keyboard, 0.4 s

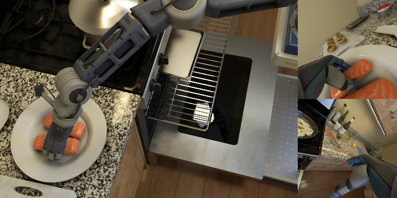R 311 567 1100, 0 100 0, -53 0 85, 81, tips 13 -10 103, 18 89 104, 3 90 105, -11 90 102. L -313 822 268, -29 95 7, 26 0 97, 27, tips 13 -17 104, 18 -56 105, 3 -57 105, -10 -55 103. Camera 1179, -6 90 44, 100 6 0

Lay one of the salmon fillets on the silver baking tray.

L> r33 x16 thumb 0 4 1 index 0 -2 0 ring 0 1 -1
